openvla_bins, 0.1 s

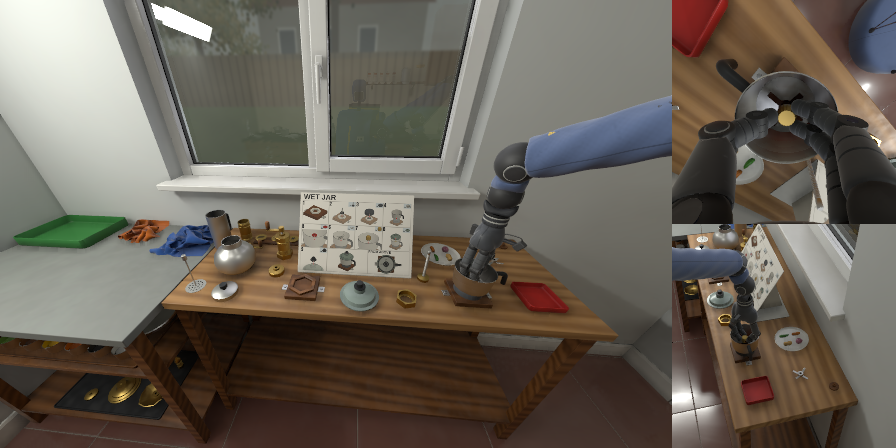R 439 153 707, 1 87 49, -83 28 -49, 15, tips 0 -19 176, 15 18 178, -15 19 177. Base. Camera 577, 0 -87 -49

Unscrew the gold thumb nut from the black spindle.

128 128 128 128 97 110 0 128 128 128 128 128 128 128 128 128 128 128 128
